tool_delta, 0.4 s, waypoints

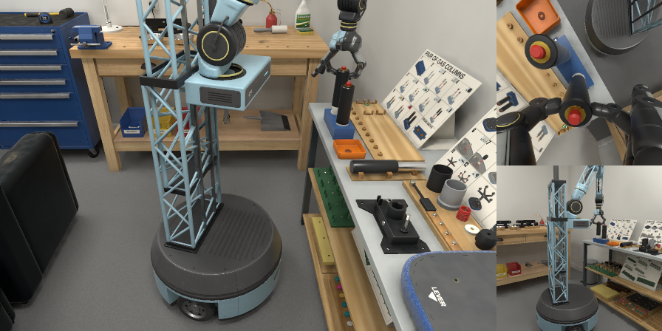R 374 479 1385, 0 100 -1, -83 1 56, 43, tips 0 -39 162, 30 103 174, 0 27 157, -30 95 176. Base. Camera 1450, 0 55 84, 100 -1 0

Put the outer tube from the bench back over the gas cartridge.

R499500510500500500485t500514495i500506496m500481490r500500500
